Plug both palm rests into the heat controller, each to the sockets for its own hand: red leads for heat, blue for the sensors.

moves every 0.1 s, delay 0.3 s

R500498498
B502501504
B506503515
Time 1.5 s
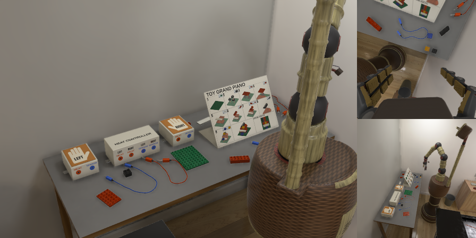C531 R655720667500600499563501578132e628575600

B511507529
B516511543
B521514556
B525516566
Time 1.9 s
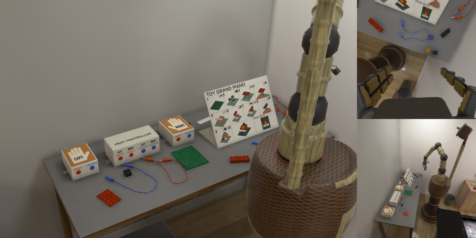C531 R651720668499600499561501579132e626575601

B527518572
B528519574
B528519574
B527518571
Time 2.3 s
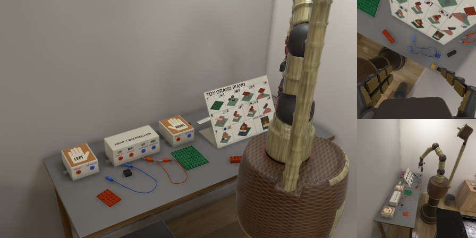C531 R618720673500600499547501588132e607574603

B524516565
B521513555
B517510542
R502499500 B511507528
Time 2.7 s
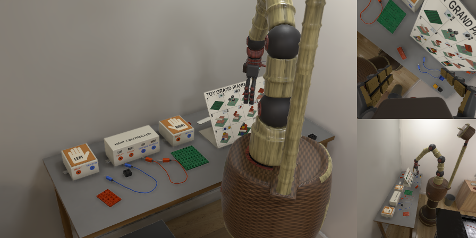C531 R576720672500600499527501596132e581574601

B505504514
hold
hold
hold
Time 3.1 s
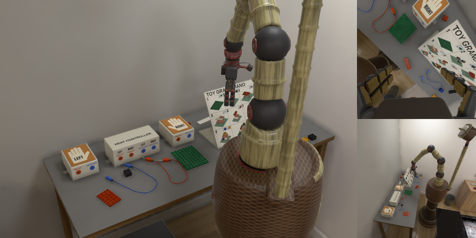C531 R555720668501600499516501599132e566575597

hold
hold
hold
hold
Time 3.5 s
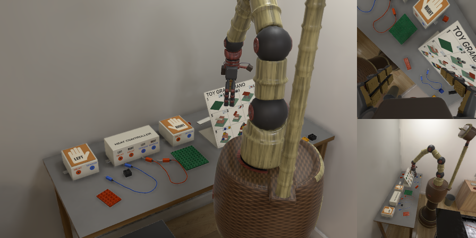C531 R556720668500600499516501599132e565575597

hold
R496500497500500500460
R488503493500501500460
R476508488500502500460
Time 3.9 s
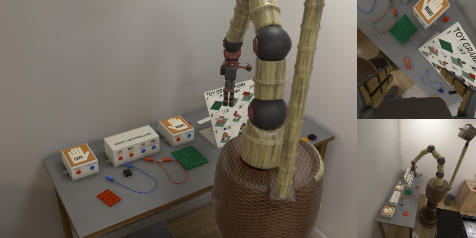C531 R555720668500600499516501599132e565575597

R467511484500503500500
R458515480500504500500
R453517478500504501460
R451518477501504501460
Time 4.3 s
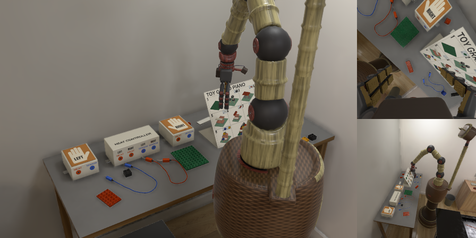C531 R548723665501600499518501598132e562575597

R451517477500505501460
R451517477500505502460
R451517478500504502460
R451518477500504502460
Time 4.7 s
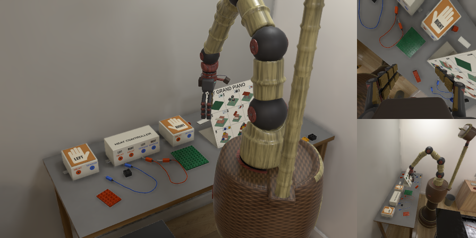C531 R528731656501600500524500597103e552578597

R451518477500505501460
R451517477500505501462
R450517477500504501500
R450517477500504502500
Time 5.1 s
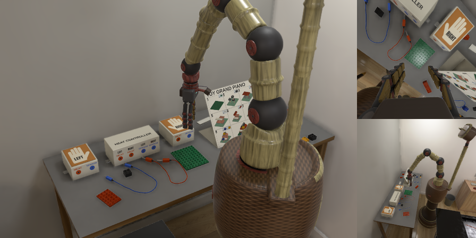C531 R507739646501600500531500595066e540582597

R450517478500505502500
R451517478500505502500
R451517477500504501500
R451517477500504501500
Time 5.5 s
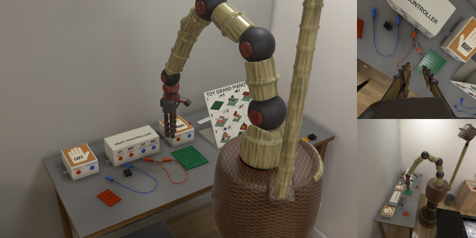C531 R486747637501600500537500593033e526589595

R450517477500505501500
R450517478500505502500
R450517478500505502500
R451518478500504501500
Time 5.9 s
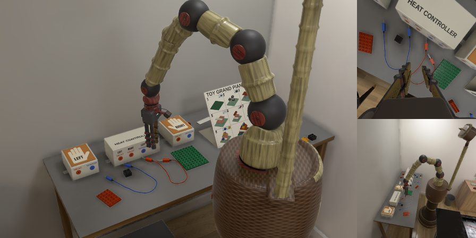C531 R465755627501600500543499590033e512597592

R451519478500504501500
R452521480500505501500
R455523482500505501500
R460524486500504501500
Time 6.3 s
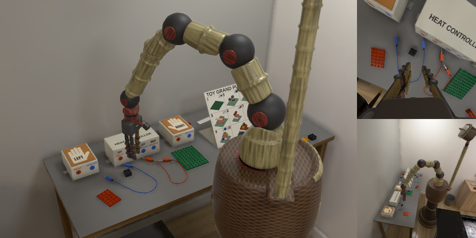C531 R444763618501600500549499587033e498607588

R466523489500503502500
R477517493500502502500
R486510496
R494503499500501501500
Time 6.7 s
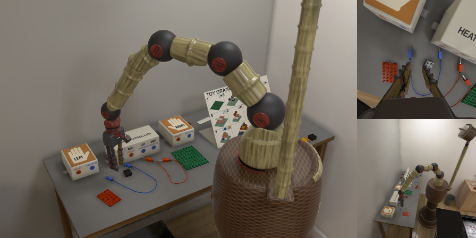C531 R426774611502600500555499584033e486620584

hold
R500498500
hold
hold
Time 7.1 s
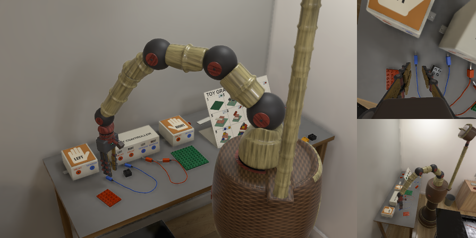C531 R420778610501600500556499583033e482628582

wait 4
R502497499
R502496499
R502497499
hold
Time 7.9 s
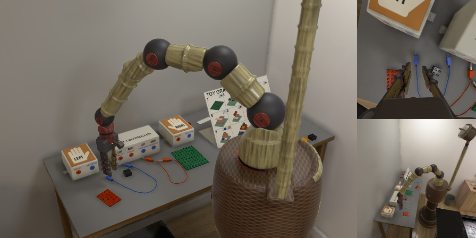C531 R420779610500600500556500583033e482628583

hold
R500503499
R500508499
R500515499499500500500
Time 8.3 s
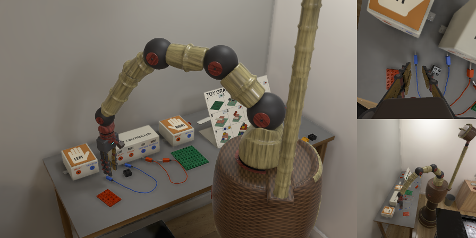C531 R420778610500600500556500583033e482627582

R499519500
R500519500500501500500
R500516499
R500510499
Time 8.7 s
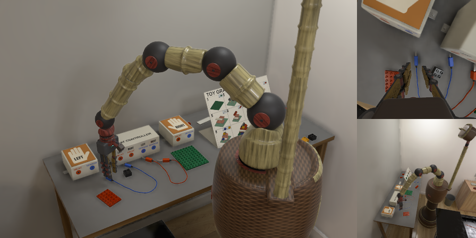C531 R420783610501600499556500583033e481630583

R502505499500500500467
R501500499
R501499499
hold
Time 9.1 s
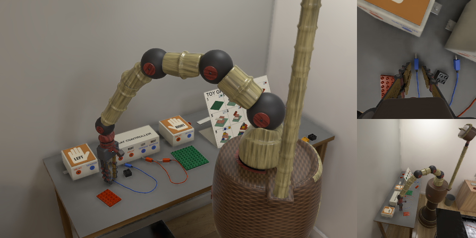C531 R419790610501600500557500582033e479637584

hold
hold
hold
hold
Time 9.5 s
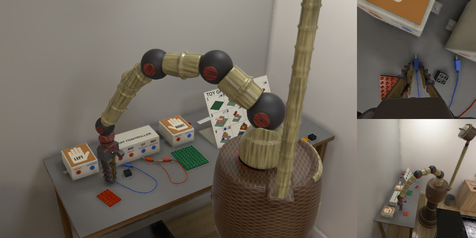C531 R419790610501600499557500582017e479638584

hold
hold
R501497499
R501494499
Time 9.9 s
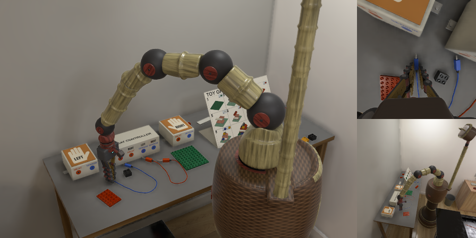C531 R419790610501600499557500582012e479638584

R501490499
R500484499500501501500
R497479498500503500500
R492476496500508500500
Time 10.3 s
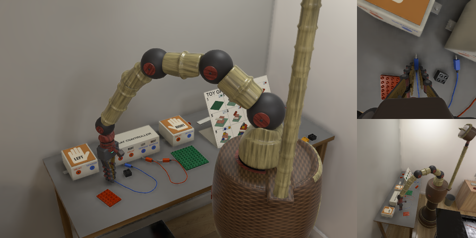C531 R419789610501600499557500582012e479637584

R485477493500513500500
R479483491500518500500
R476490491500521499500
R478497494500519500500
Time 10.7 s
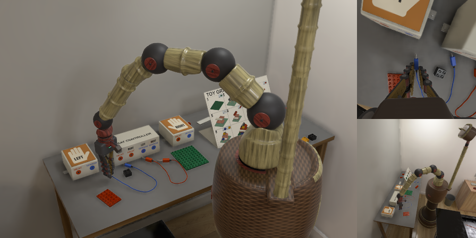C531 R417781609500600500564500577012e480632583

R482501498500515501500
R489505502500509501500
R494506505
R497505505
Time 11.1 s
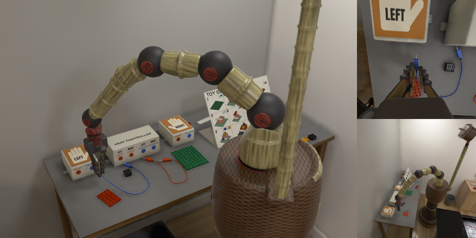C531 R407779606501600500582499557012e477633580

R499503503
R499500501
R501499500500500500500
hold
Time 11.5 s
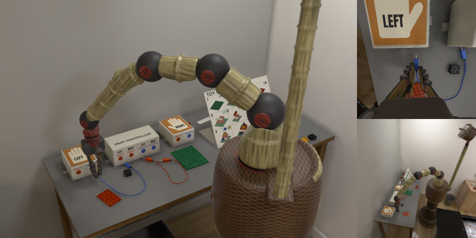C531 R404782608501600499585500552012e475638580

hold
R501499499
hold
hold
hold
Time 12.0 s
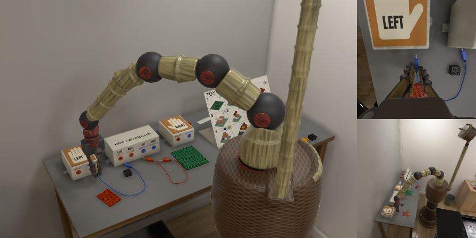C531 R404782608501600499585500552012e475639581

R500498502500501500500
R498498504
R496498506500501500500
R495498507
R496497507500501501500
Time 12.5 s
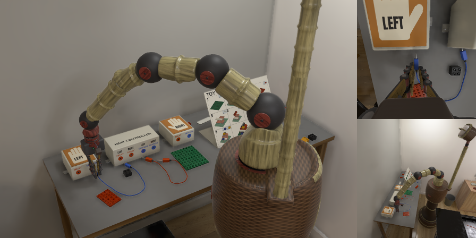C531 R404782609501600499586500552012e475639581

R497498506
R498497505
R499497504
hold
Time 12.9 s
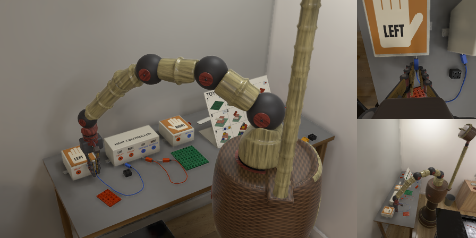C531 R401782611501600499586500551012e474642582

R500497501
hold
hold
R499497502
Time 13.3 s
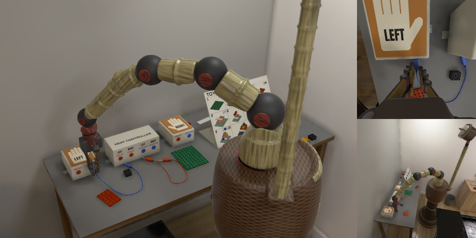C531 R401782613501600499586500551012e474643583

R498496505502500501500
R496496508
R495495510503500502500
R494494511
R494494510
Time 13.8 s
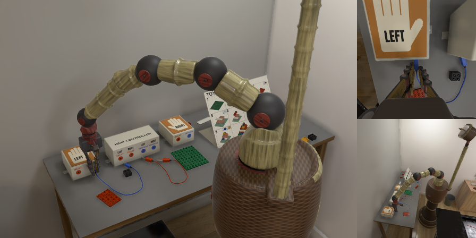C531 R400782614501600499586500551012e474644584

R494494510
hold
R494494510
hold
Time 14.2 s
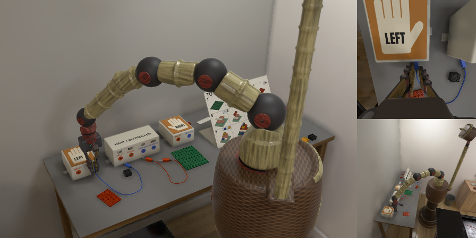C531 R400782614501600500586499551012e474645584

hold
R497496506502500502500
R499497502500500500521
R500497501
hold
